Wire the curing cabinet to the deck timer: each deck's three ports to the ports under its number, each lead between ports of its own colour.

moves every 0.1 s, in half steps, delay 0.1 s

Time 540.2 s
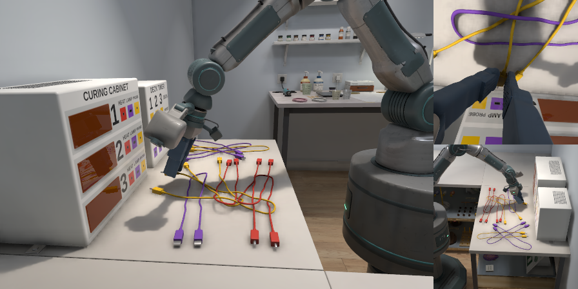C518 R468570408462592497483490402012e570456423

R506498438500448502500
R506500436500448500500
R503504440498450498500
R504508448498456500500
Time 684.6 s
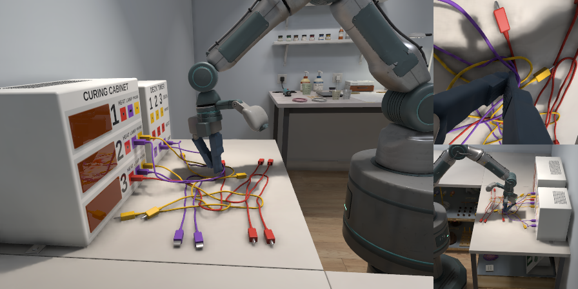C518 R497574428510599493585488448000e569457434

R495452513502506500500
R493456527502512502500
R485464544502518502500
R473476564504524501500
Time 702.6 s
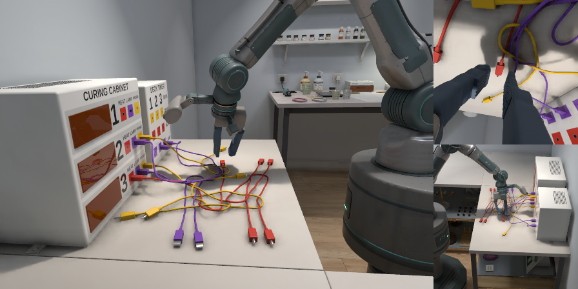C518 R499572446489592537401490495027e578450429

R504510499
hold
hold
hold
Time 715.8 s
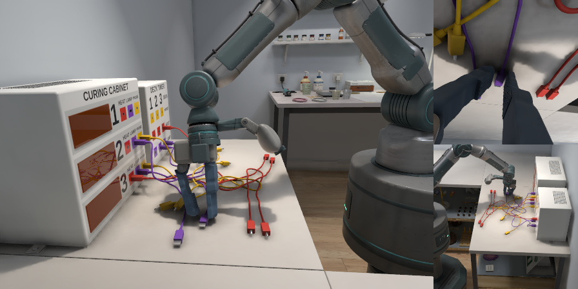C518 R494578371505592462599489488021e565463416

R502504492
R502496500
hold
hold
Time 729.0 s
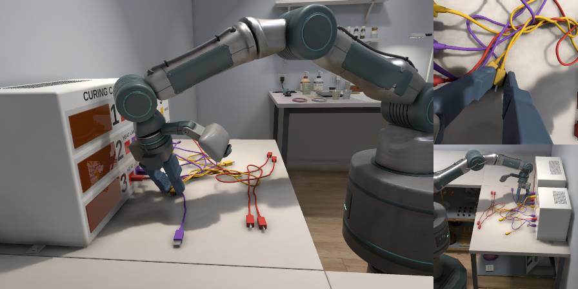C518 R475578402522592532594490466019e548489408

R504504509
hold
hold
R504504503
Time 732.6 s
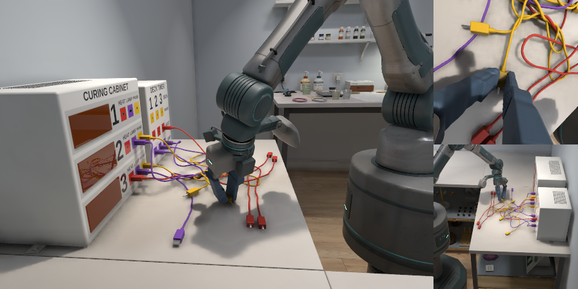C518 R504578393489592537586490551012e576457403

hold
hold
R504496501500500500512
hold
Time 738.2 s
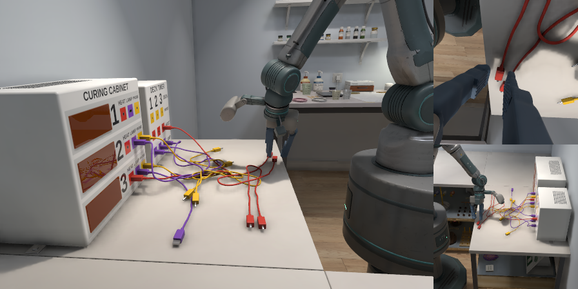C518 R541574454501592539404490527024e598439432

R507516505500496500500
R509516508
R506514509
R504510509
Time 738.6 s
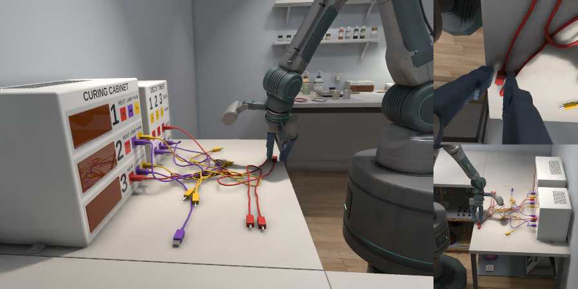C518 R541578455500592539404490525021e596440433

hold
R504500501
hold
R502498500500500500479
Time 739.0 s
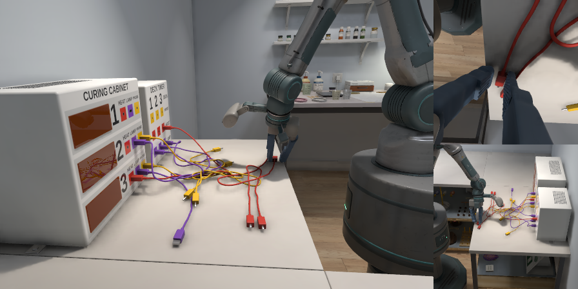C518 R542579456500592539404490525021e595440433

hold
hold
hold
hold
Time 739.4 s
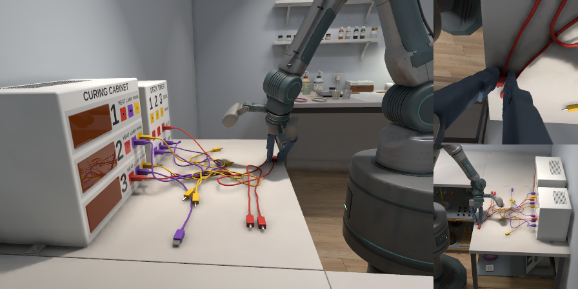C518 R542579456500592539404490525012e595441433

hold
R502494500
R502488500
R502478500
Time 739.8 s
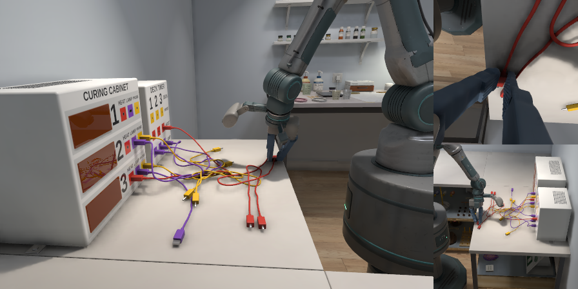C518 R542578456500592539404490525012e596440433

R502466500
R502468500
R502482500
hold
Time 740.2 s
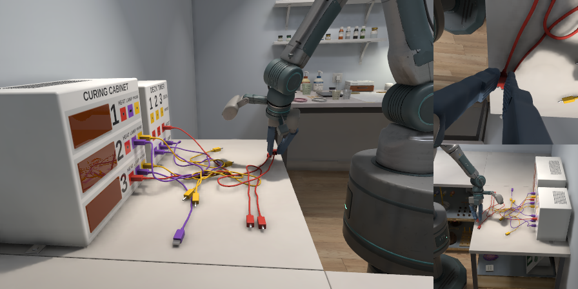C518 R542573456500592539404490525012e601438433

hold
hold
R500478500500496500500
R494458501500492502500
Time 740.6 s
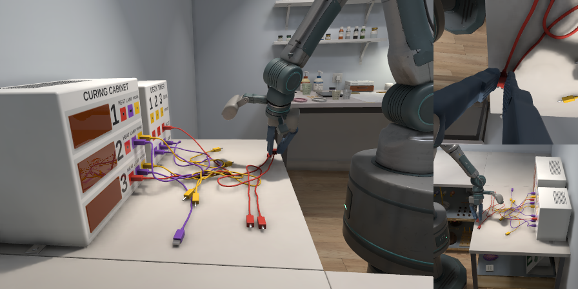C518 R541571456500592539403490524012e602438433

R479448504500482502500
R462448505502470500500
R444452506502456500500
R431456507502448502500
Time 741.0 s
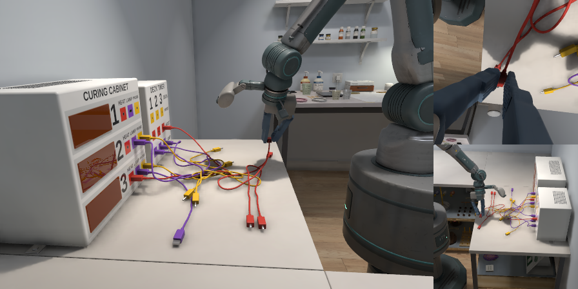C518 R534561456491592538401490503012e608436434

R425462508501442504500
R426464506501442504500
R426468504501442504500
R426470506501440506500
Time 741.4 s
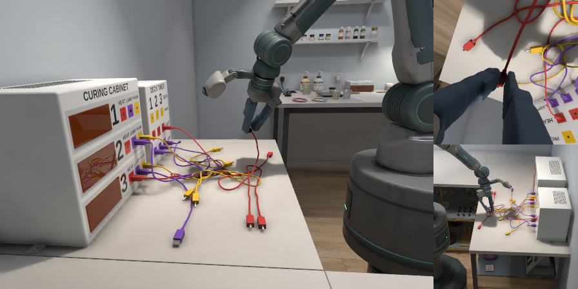C518 R517553458475591532409488461012e609436435

R426472506501440506500
R428472505501440504500
R428472505499440504500
R426472504499440504500
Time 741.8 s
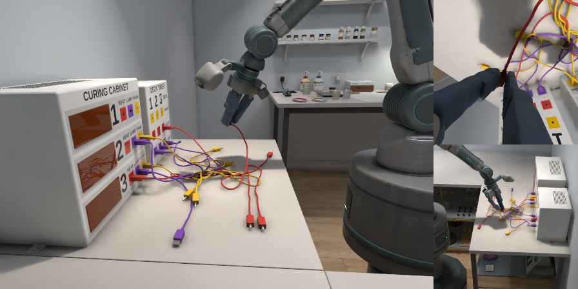C518 R501548459461590517435486425012e605437438

R424472504499440504500
R422472503499440504500
R420474505499442504500
R416476504499446504500
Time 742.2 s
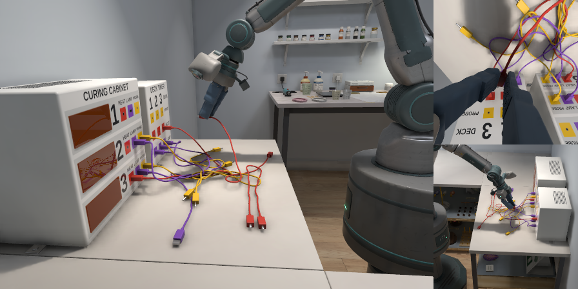C518 R484543460455589498473484405012e595441443

R414484504499458504500
R415496506500472502500
R428514505500486502500
R444532504
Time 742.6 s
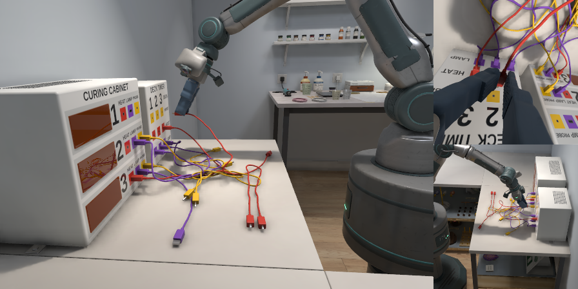C518 R466542461457589487495484401012e580449448

R465548503
R481556503
R494548501
R500534500
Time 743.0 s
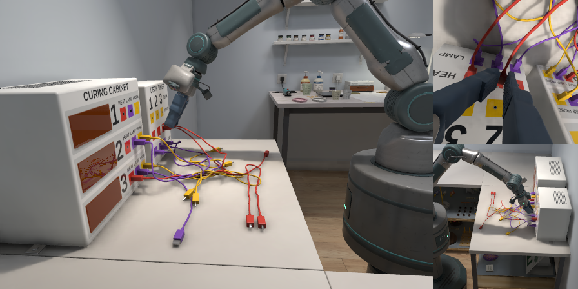C518 R460554461456589487495483401012e573455450

R502516500
hold
hold
R498496500
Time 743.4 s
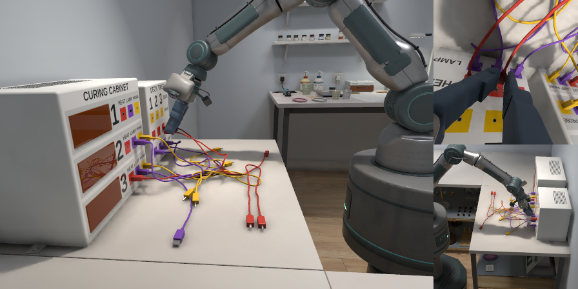C518 R460556461456589487495484401012e572456450

R492496500
R490498500
R491496502
R491496502
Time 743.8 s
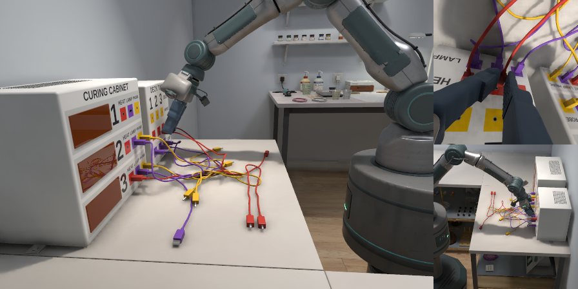C518 R458556461456589487495484401012e570457450

R491496502
hold
hold
hold
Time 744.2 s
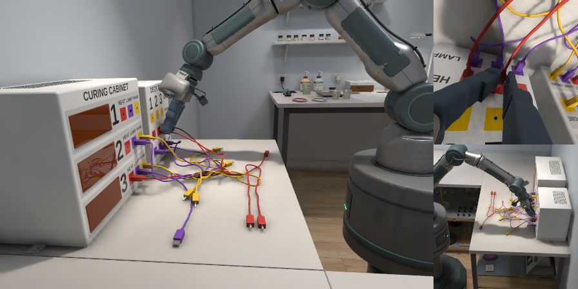C518 R457556461456589487495484401011e569458450

R491496502
R485496503
R483498503
R479498502
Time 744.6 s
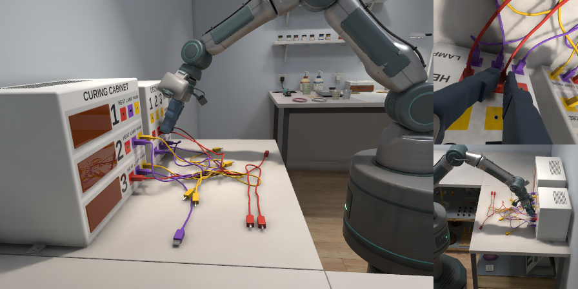C518 R456556462457589487495483402012e568459450

R479498504
R477500504
hold
R477500504
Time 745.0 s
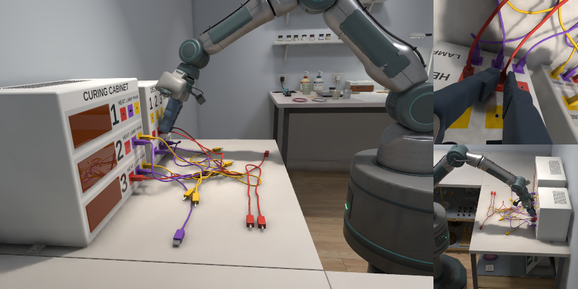C518 R456555462458590487495483402012e567460450

hold
hold
R475502503
R471502503
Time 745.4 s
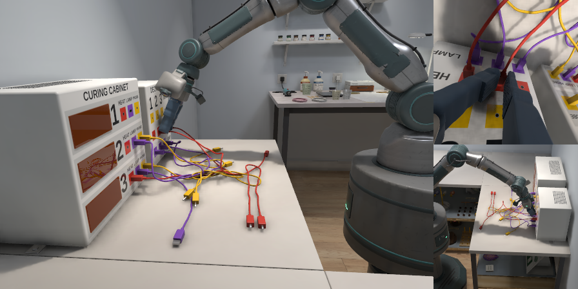C518 R456555462458590487495483402012e567460450

hold
hold
hold
R478502500
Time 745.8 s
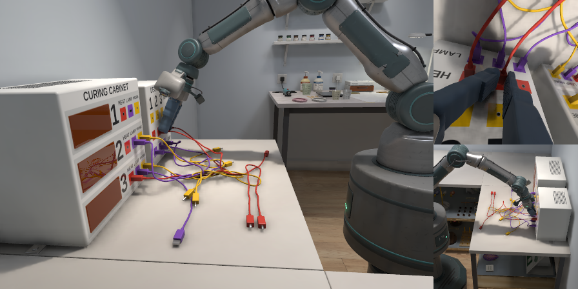C518 R455555462458590487495483402012e566461451

R486502499
R496500497
R503498496
R505498497501500504510
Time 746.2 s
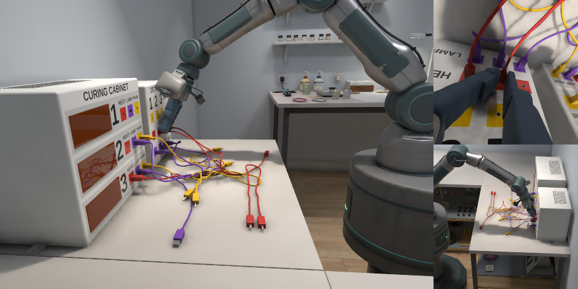C518 R455555462456589487495484401012e568459450

R505496495500500502509
hold
R505494495
R506490499
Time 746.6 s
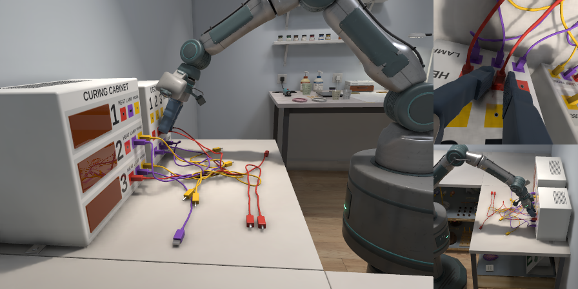C518 R455555461456589487495484401021e569458450

R510484502
R514476503
R520466504
R526460505
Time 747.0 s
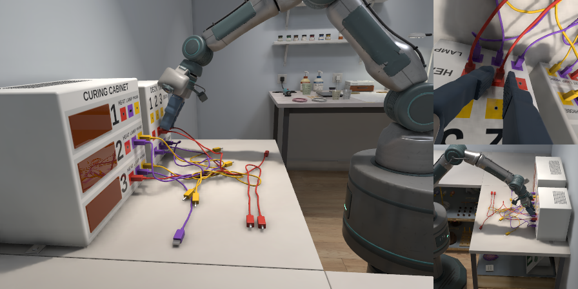C518 R458551462456589487495483402021e572456450

R532462502500500498500
R537474497499500494500
R540494493498500491500
R536512493498500491500
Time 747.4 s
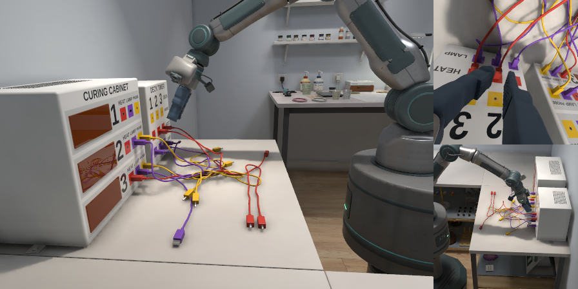C518 R465546461459590487494483402021e577451449

R526530493
R513546496
R502562500
R491568502
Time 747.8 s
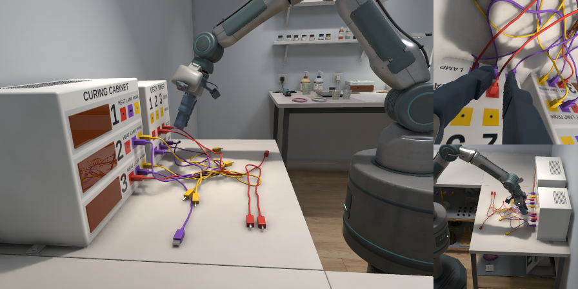C518 R468556460461591486494483402021e575453449

R490558500
R494544501
R498528502
R500518502
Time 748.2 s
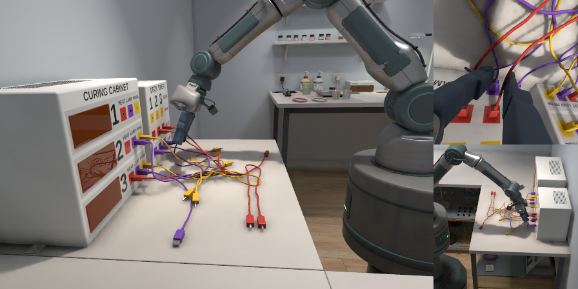C518 R466567461461591486494482402021e570457450

R498512500
R498510500
R500506500
hold
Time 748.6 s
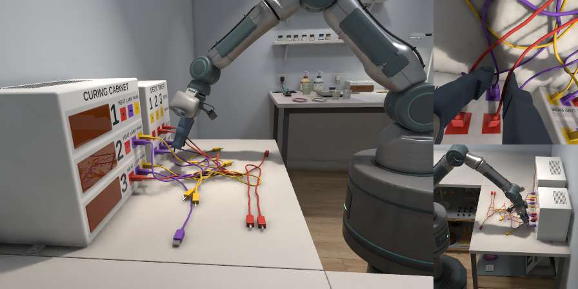C518 R465569460461591486494483402021e568459451

hold
hold
R497502504
R491504506
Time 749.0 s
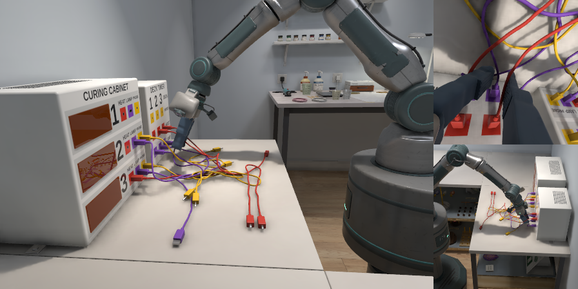C518 R465570461461591486494483402021e568459451

R491504506
R493502507
R493500505
R489498504
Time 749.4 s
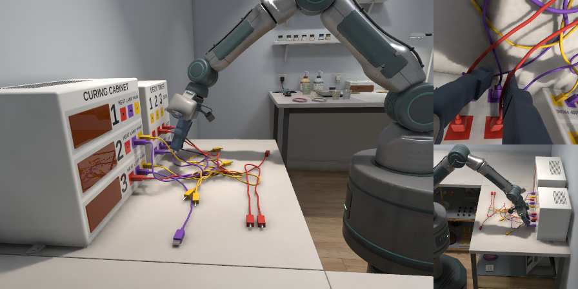C518 R463571462461591486494483402021e566461451

R487496504
R487496504
R483496503
R479494502
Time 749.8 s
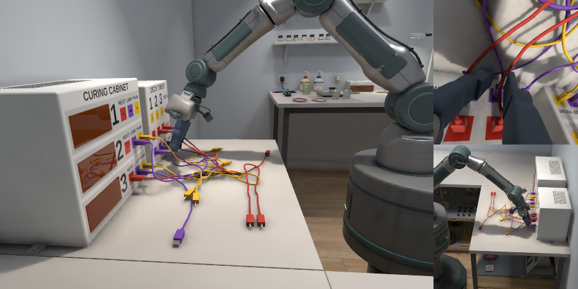C518 R461571462461591486494482402021e565462452

hold
hold
R483494505
hold
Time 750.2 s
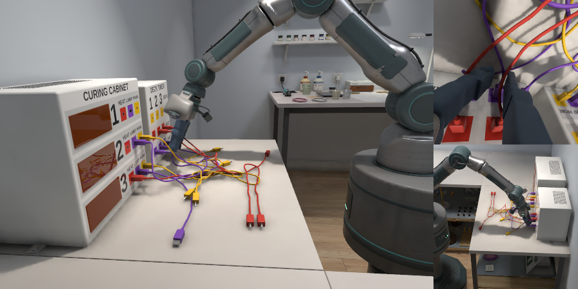C518 R461571462462591486494482402021e565463452

hold
R493494503
R504494503
R510492500
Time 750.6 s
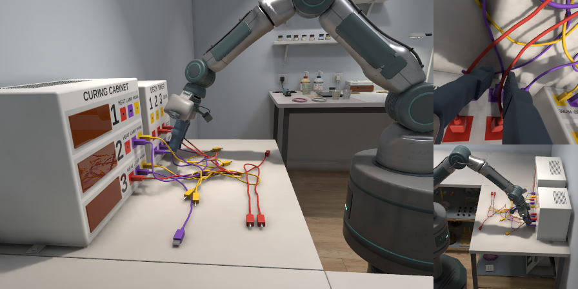C518 R462571462461591486494482402021e565462452

R515490497
R519490496
R520486494
R517474495
